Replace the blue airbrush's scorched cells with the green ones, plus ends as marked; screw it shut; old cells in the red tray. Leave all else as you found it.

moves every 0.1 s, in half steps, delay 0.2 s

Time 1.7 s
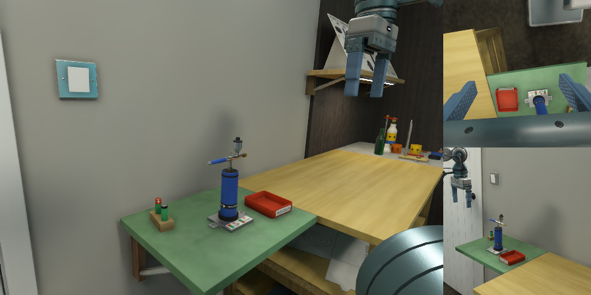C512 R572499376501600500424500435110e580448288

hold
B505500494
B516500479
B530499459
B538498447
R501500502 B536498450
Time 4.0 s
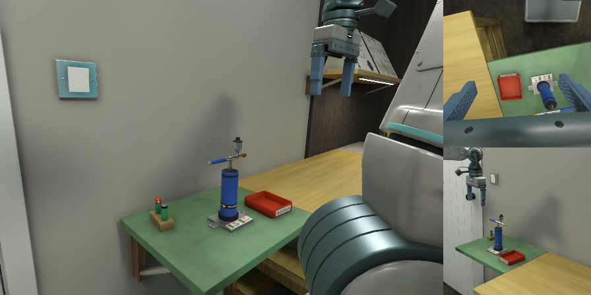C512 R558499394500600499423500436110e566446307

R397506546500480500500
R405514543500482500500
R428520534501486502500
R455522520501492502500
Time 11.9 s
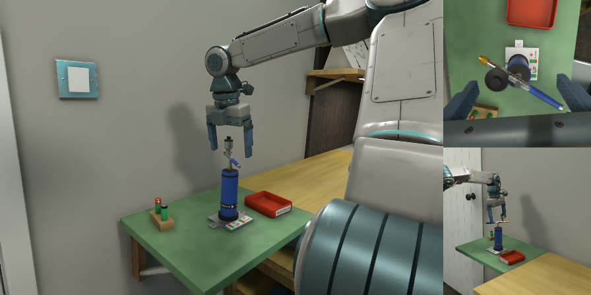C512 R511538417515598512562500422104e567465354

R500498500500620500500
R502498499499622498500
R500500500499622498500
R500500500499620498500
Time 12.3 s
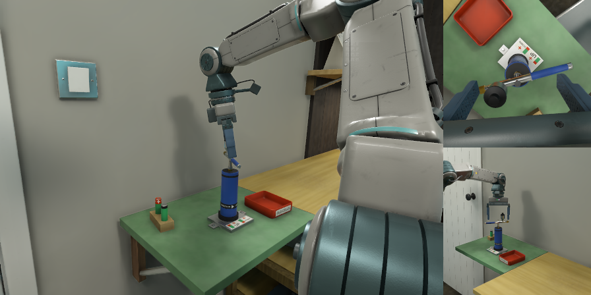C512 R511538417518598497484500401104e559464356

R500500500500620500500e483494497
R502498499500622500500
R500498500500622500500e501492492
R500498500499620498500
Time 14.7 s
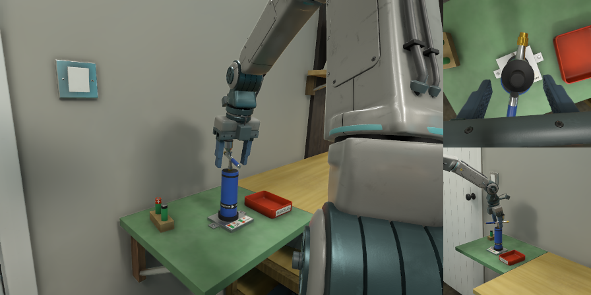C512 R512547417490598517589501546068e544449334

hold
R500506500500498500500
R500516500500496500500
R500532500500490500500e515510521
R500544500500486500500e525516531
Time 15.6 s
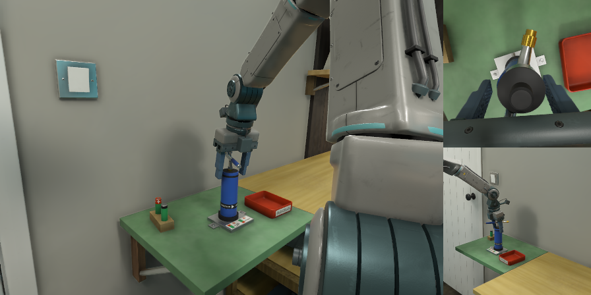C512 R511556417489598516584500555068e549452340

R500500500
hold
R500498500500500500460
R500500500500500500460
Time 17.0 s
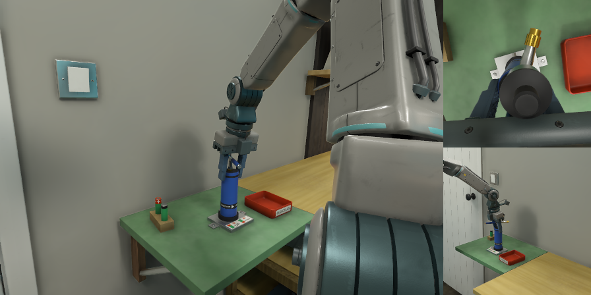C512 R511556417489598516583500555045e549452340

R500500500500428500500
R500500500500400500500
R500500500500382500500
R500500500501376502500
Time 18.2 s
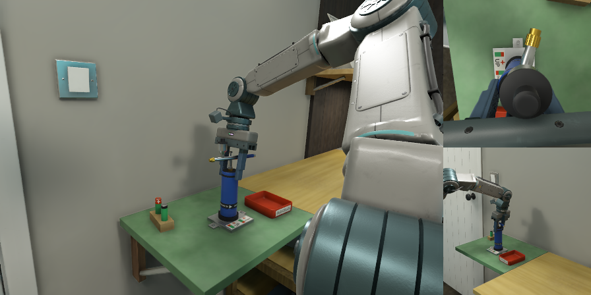C512 R511556417491598484413500550045e571475363

R499502498500378503500
R499502498498378504500
R499502498498376504500
R499502498497376502500
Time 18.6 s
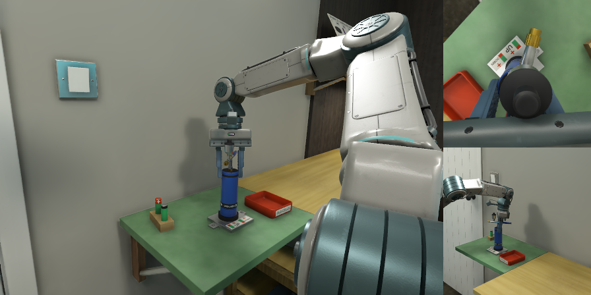C512 R511556417507598483405501468045e571482369

R499502498497378502500
R499502498497378502500
R499502498497378502500
R499502498497376502500
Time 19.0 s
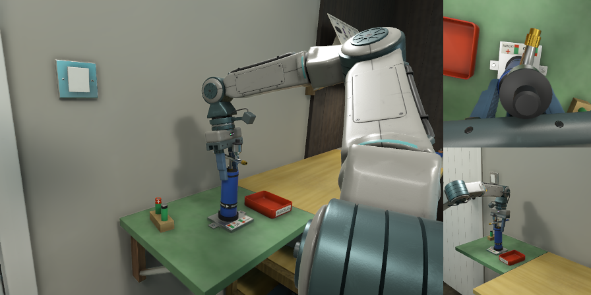C512 R511556417518598494462501408045e573485371

R499502498497376502500
R499502498496378501500
R499502498497378500500e548538497
R499502498497376500500
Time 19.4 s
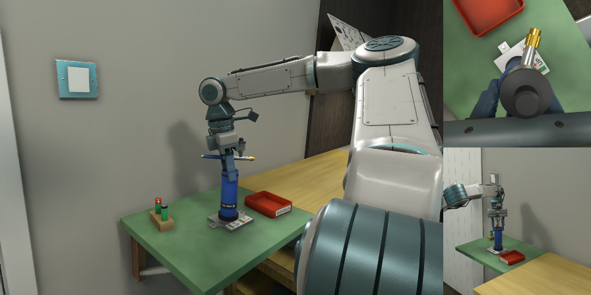C512 R511556417517598510545501410045e580489370

R499502498497376500500
R499502498497376500500e548554497
R499502498497378500500e543538491
R499502498497378500500e534520485
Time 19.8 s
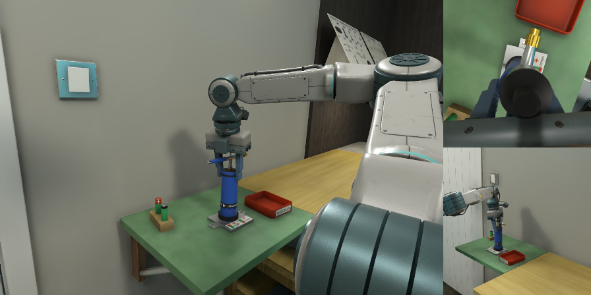C512 R511555417504598519597501474045e590498369

R499502498500378500500e525508484
R499502498500382500500
R497502500500406500500
R497502500500436500500
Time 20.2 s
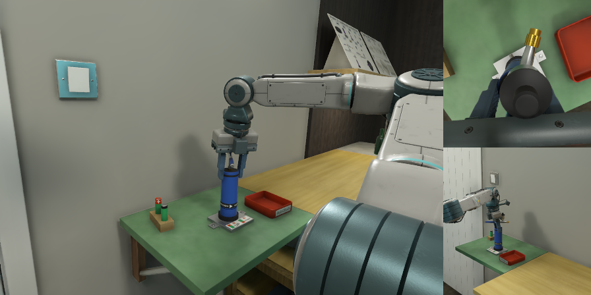C512 R511555417489598516584500555045e596502366

R497502500500468500500
hold
hold
R499502498
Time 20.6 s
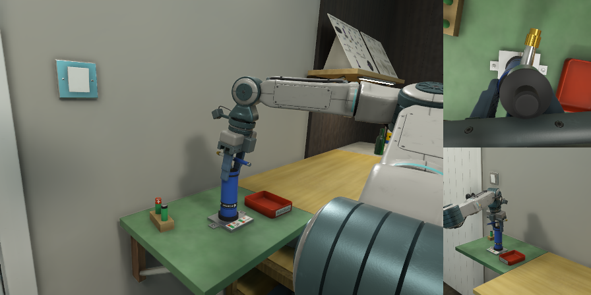C512 R511555417484598511557500582045e597506367

hold
R500500500
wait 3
R500500500500500500540
R500500500500500500540
R500500500500500500540
R500500500500500500523
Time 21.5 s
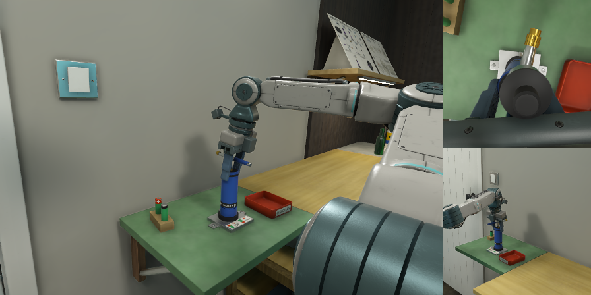C512 R511555417484598511556500583066e597506367

hold
hold
R499494498500502500500
R499482498500508500500
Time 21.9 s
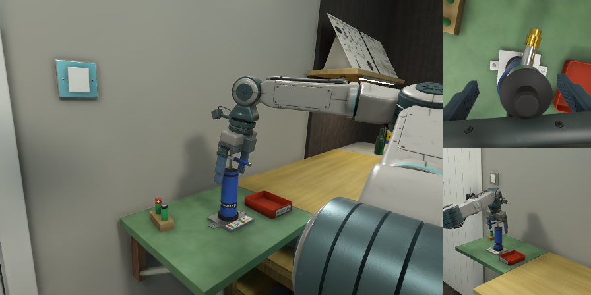C512 R511555417484598511556500583105e597506367

R499460498500526500500
R500430500499558498500
R500414500499588498500e470410473
R498424501500610500500e460404470
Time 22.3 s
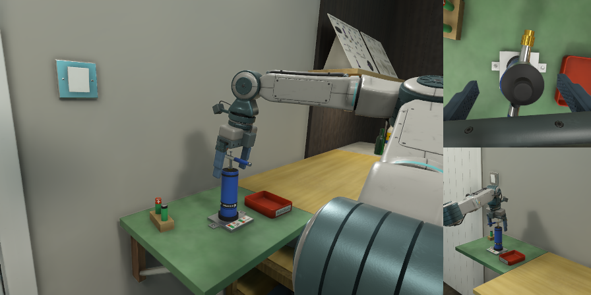C512 R511548417486598513571500570105e595499365

R500450500500618500500e453412470
R500476500499622498500e445420476
R500492500499622498500e440430482
R500500500499622498500e436440488
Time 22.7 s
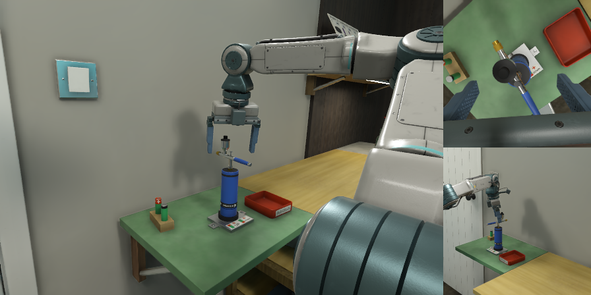C512 R511537417500598519600500500105e586481359

R501500502500622500500
R500500500500622500500
R500498500500622497500
R500500500499622498500
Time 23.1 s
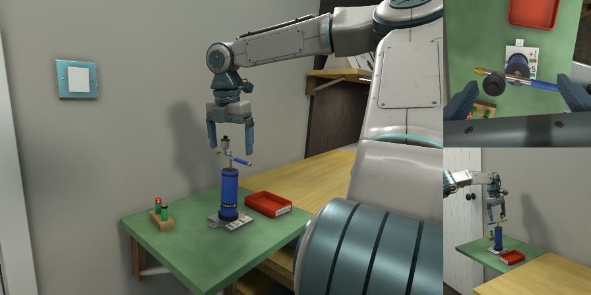C512 R511537417513598512566500425105e574471357

R500500500499622498500
R502500499499622498500
R500500500499620498500
R500500500502620499500
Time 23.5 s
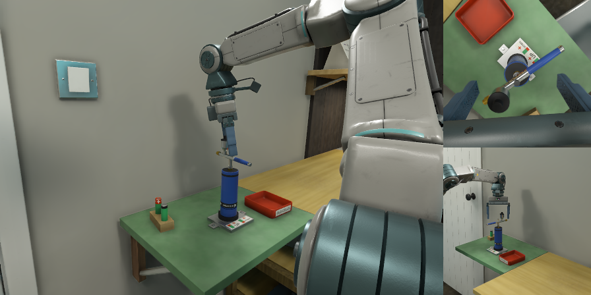C512 R511537417518598497488499401105e563467358

R500500500502622499500
R500498500499622498500
R500500500499622498500
R500500500500620500500e490482480
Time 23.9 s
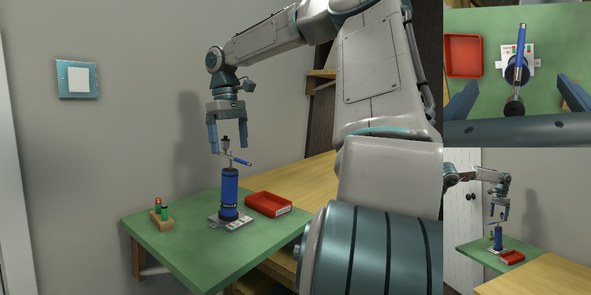C512 R511537417511598484418500443105e559466358

R500500500500620500500
R500498500500622500500
R500500500499622498500e507478470
R502498499499622498500
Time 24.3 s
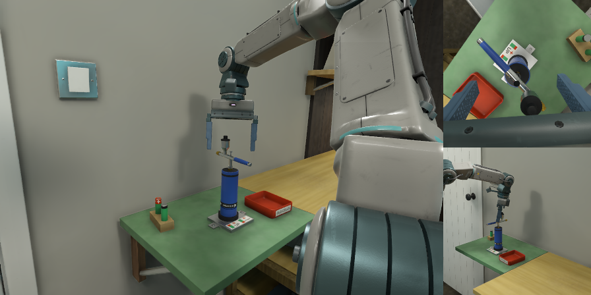C512 R511537417495598481403500523105e558462354

R500500500500620500500e511476462
R500500500500622500500
R499500498500622500500e498474454
R500498500499622498500e490472453
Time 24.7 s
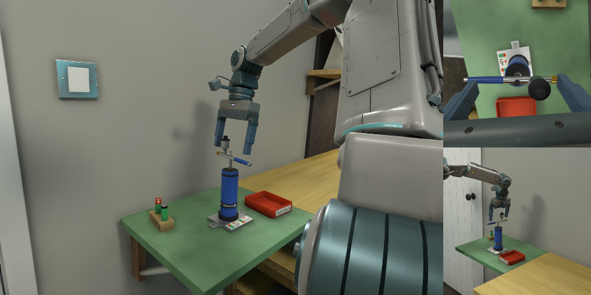C512 R511537417483598491453500588105e559457346

R500506500499620498500
R500524500500622500500
R497548500500618500464e471484477
R500576500500612500500e478498501
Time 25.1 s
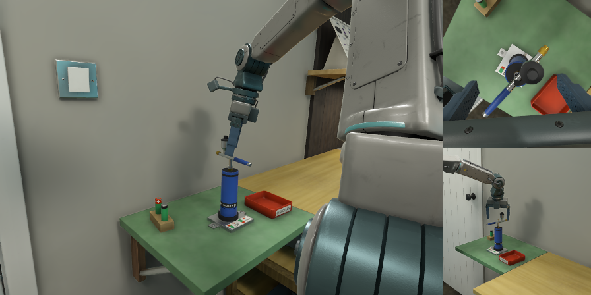C512 R511539417482598506534500594105e555451337

R503586500499592498500e477506517
R499570498500558500500e467504517
R497542500500528500500e467500509
R500518500500510500500
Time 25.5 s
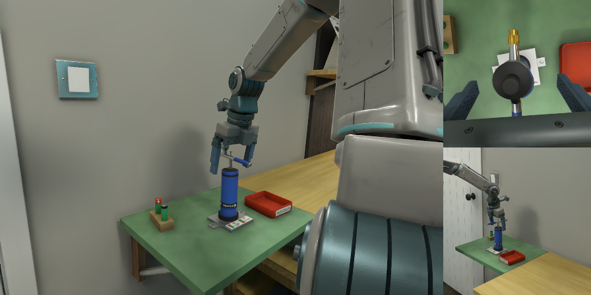C512 R511553417489598515583501556099e549451339

R500506500500504500460
R502498499500500500460
R499498498500498500490
R499498498500498500490
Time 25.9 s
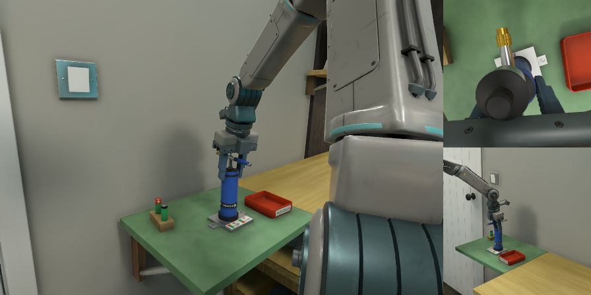C512 R511556417490598516586501552045e547451339

R499498498500500500490
hold
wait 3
R499498498500482500500e519504506
R499498498500460500500
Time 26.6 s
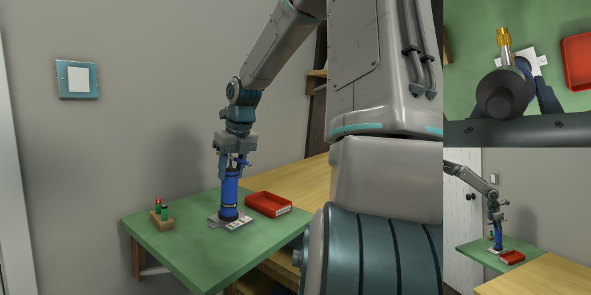C512 R511556417489598516585501552045e547451340

R499498498500426500500
R499498498500398500500
R499498498501380502500
R499498498501376502500
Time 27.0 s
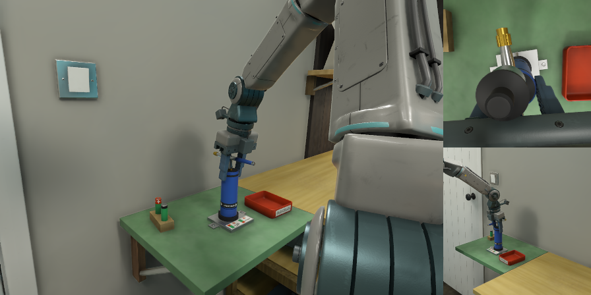C512 R511556417485598512563500578045e556455343

R499496498501376502500
R499496498501376502500
R499496498500376503500
R499496498500376503500
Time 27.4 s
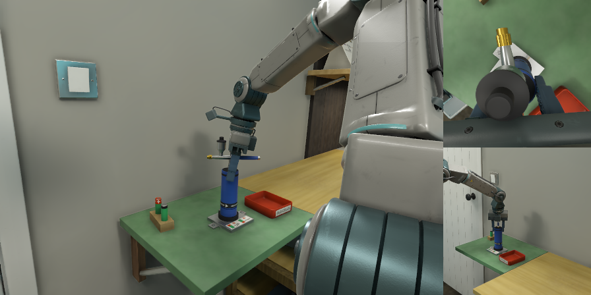C512 R511556417482598496482500598045e568464353

R499494498500378503500
R499494498500378503500
R499494498498378504500
R497492500498376504500
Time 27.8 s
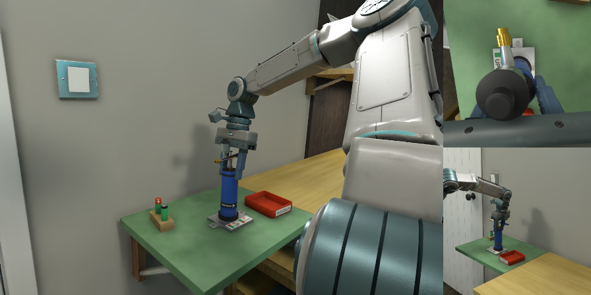C512 R511556417491598484414501552045e572475363

R496492498498376504500
R497492500498376504500e489516518
R499492498497378502500e491510512
R498490497497378502500e499512508
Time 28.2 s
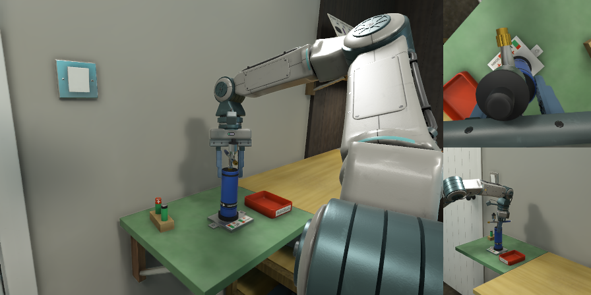C512 R511556417507598483405501469045e571481369

R498490497497376502500
R498490497497376502500
R498490497497376502500
R498490497496378501500
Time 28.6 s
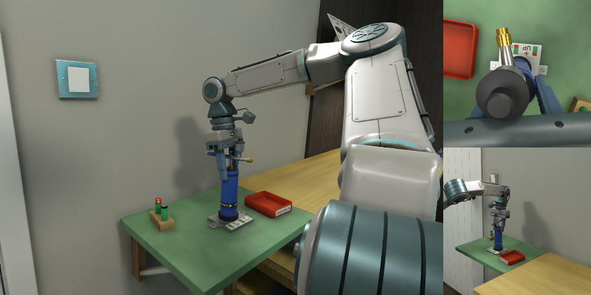C512 R511555417518598494461502408045e572484370

R498490497496378501500
R498490497497376500500
R498490497497376500500e546536498
R498490497497376500500e549542499
